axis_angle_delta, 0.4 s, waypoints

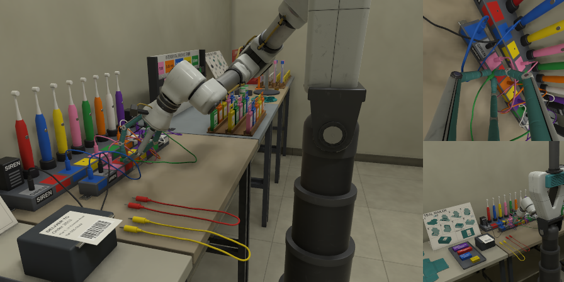R 530 -120 60, 64 0 -77, 38 -87 32, 9, tips 0 -12 199, 7 4 198, -10 7 199. Base. Camera 45 644 391, 28 -91 -31, -96 -29 -1

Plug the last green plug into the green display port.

position: 0.5 0.0 -0.6; gripper: 0.0; thumb: 0.0 0.6 -0.2; index: -0.4 -0.3 -0.1; middle: 0.8 -0.6 -0.3
base: 0.0 0.0 0.0
